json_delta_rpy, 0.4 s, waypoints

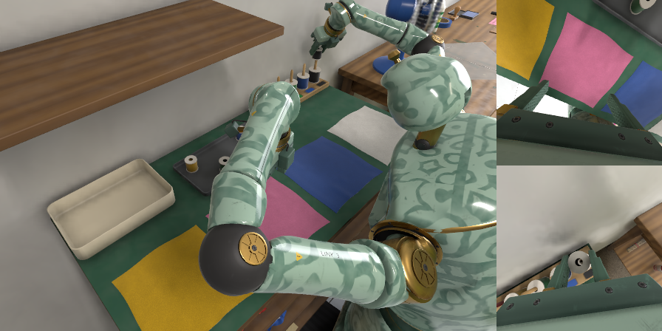R 638 -539 945, 45 -30 -84, -54 -84 1, 35. L 453 165 949, 0 0 -100, 0 -100 0, 110. Base. Camera 229 608 1480, 38 -61 -69, -85 -53 0

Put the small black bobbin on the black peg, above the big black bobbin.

{"right": {"position": {"x": 0.6, "y": 0.1, "z": -11.5}, "grip": 0.29}, "left": {"position": {"x": -0.1, "y": 0.1, "z": 0.0}}}
